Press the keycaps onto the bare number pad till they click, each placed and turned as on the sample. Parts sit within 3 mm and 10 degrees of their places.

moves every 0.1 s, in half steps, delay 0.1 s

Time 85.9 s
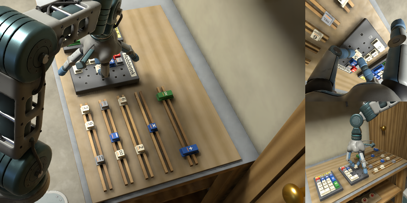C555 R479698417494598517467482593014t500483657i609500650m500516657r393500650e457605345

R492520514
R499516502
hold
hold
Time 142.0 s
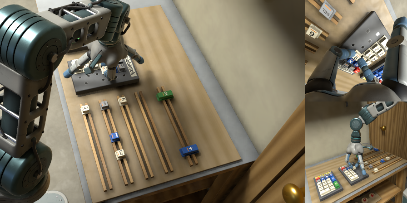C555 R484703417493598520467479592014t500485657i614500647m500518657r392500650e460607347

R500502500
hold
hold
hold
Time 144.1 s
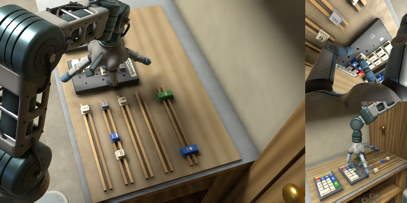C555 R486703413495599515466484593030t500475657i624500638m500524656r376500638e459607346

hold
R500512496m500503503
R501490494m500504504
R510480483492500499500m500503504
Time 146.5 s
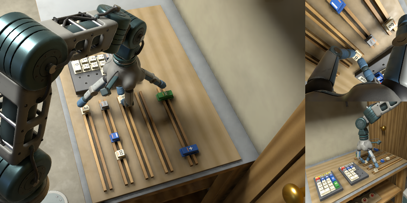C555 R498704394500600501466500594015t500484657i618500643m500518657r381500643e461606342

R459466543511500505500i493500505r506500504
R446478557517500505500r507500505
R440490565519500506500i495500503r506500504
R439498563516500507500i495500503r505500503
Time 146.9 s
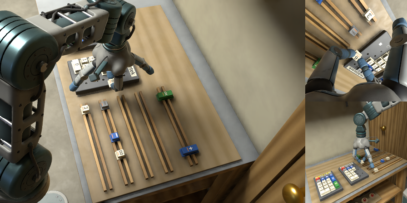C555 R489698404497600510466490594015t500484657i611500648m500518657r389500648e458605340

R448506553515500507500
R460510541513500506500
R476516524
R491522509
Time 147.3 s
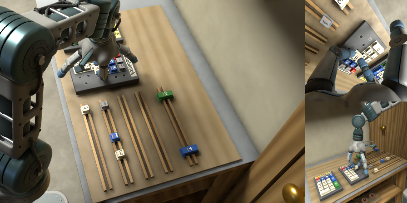C555 R479699414494598519467480592015t500484657i607500650m500518657r393500650e456605343

R498516504
hold
hold
R501504498
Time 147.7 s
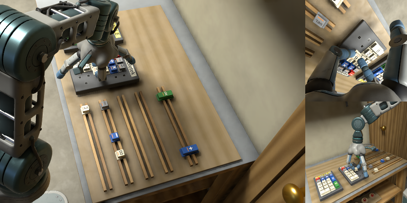C555 R478701415493598519467480592015t500484657i607500651m500518657r393500650e456605344

R501508498
R499510497
R498510499
R500506500
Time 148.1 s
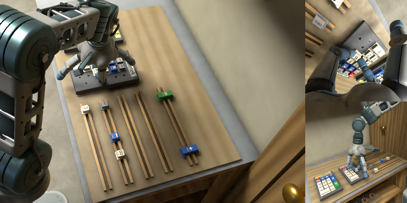C555 R478703415493598519467480592015t500484657i607500651m500518657r393500650e457605344

hold
hold
hold
Rt500502499m500498499
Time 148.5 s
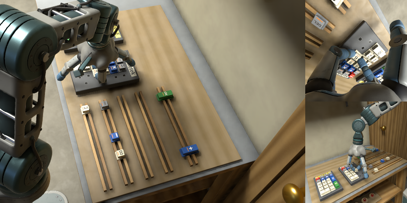C555 R478704415493598519467480592015t500484657i607500651m500518657r393500650e457605345

Rt500499500m500499500
Rt500498500m500502500
Rt500496500m500504500
Rt500493500i505500497m500506500r495500497
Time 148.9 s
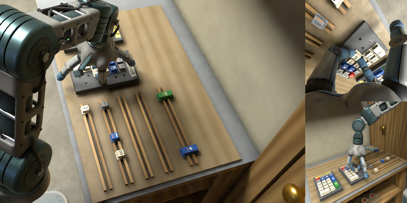C555 R478703415493598519467480592018t500483657i607500651m500519657r393500650e457605345

Ri510500493m500506500r490500493
Ri511500492m500507501r489500492
Ri510500493m500507502r490500493
R501496498i507500495m500502501r492500494
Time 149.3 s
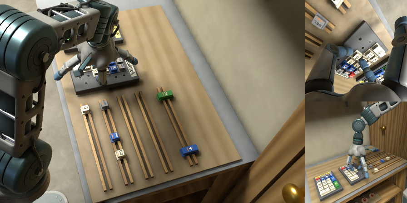C555 R478703415493598519467480592030t500476657i616500644m500525657r384500644e457605345

R501492498i506500495r494500495
R503492488496500498500m500498500r497500497
R508494477491500496500
R509502475490500498500
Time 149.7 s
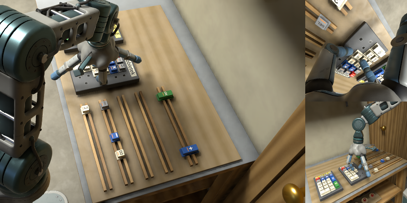C555 R479702413494598517467482592031t500476657i623500639m500526658r377500639e456605344

R504512486494500499500
R502520496
R501524498
R502526496
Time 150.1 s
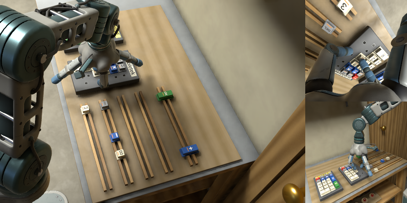C555 R480703411495599515466484593029t500476657i624500638m500524656r376500638e456605344

R502524496
R502512496m500502503
R502490496
R498480486493500497500m500502504
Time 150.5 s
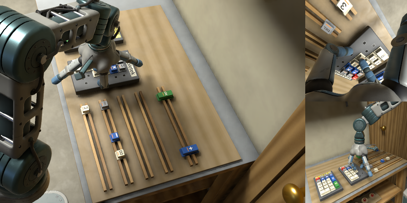C555 R480703411494599516466483593029t500476657i624500638m500524656r376500638e456605344

R491480472493500497500m500500502
R480486443488500497500m500499500
R475492414485500495500m500499499
R472502406483500495500
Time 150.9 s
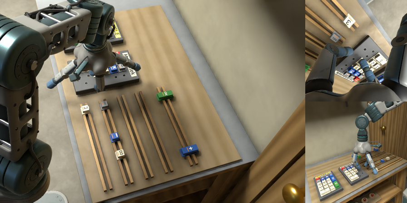C555 R477700402497600509466490594030t500476657i624500638m500525659r376500638e454604339

R475512419485500495500m500500499
R482520442488500497500
R488518462
R495510478
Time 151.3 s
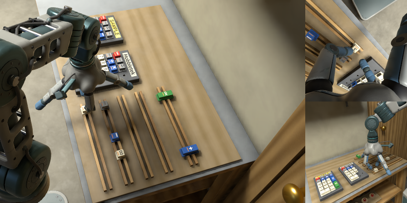C555 R473703387500600500466500594030t500476657i624500638m500524658r376500638e449602329

R497504492
hold
R500500500
hold
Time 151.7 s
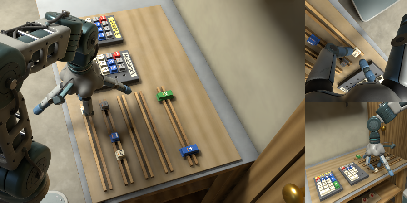C555 R472703385500600500466500594030t500476657i624500638m500525658r376500638e449602327

R500502500t500504501m500495500
R500510500
R501520498t500504500m500495500
R501520498t500506500m500495500
R501514498t500503499m500496499
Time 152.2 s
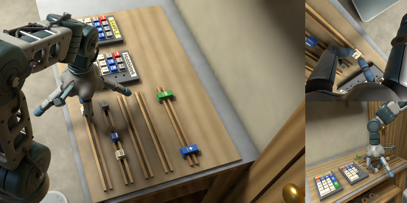C555 R473706385500600500466500594020t500480658i624500638m500520658r376500638e449602328

R500506500t500505498i497500503m500493497r504500504
R500500500t500502499i500500499m500497499r500500501
R500490500t500504499i498500502m500494498r504500503
R501476503i496500503r504500504
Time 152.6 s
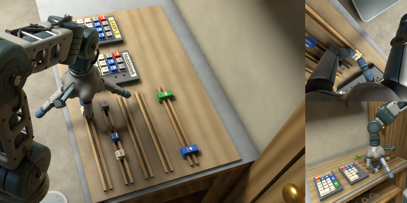C555 R473707385500600500466500594015t500483657i623500639m500517657r378500640e449602329

R500462515504500502500i494500505m500494497r506500505
R501456533508500501500t500504498i494500505r507500505
R501466557512500503500i493500505r505500504
R499478576515500505500i494500505r505500504
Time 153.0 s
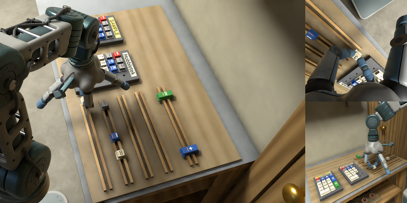C555 R473699389499600504466496594014t500484657i617500644m500517657r385500646e448602327

R499490585516500507500r506500504
R500498583516500507500i496500503r502500501
R501506571515500505500i501500499
R502510555514500504500r502500501e519510526
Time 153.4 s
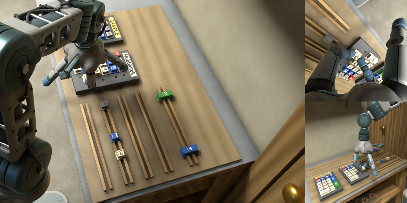C555 R472698407494599514467484593014t500484657i611500649m500517657r390500649e451603336

R501516531i501500499r504500502
R500520511i498500501
R498516504i496500502
hold
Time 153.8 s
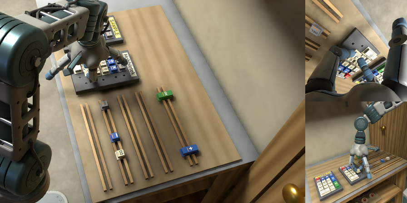C555 R472701413493598519467480592014t500484657i611500648m500517657r393500650e454604341

R501500498503500499500i496500502
hold
hold
hold
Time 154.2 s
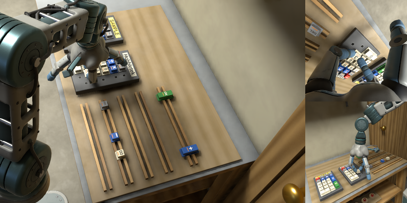C555 R472701413493598520467479592014t500484657i607500650m500517657r393500651e454604340

R500502500
R500506500
R500508500
R500508500
hold
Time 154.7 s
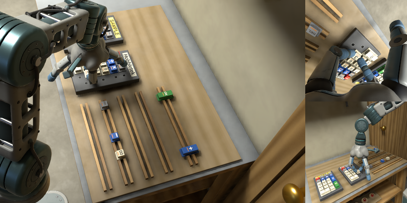C555 R472703413493598520467479592014t500484657i607500651m500517657r393500651e454604341

R500502500
hold
hold
hold
